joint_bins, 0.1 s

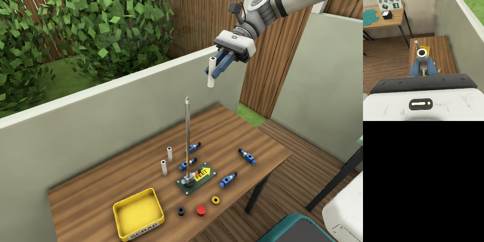R joints -14 23 96 62 67 70, 562 310 476, -7 82 -57, 100 8 -1, 18. Torso joints 529. Camera 174 643 751, 64 -37 -68, -52 -85 -3

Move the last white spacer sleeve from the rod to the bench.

130 136 133 133 124 114 3 128
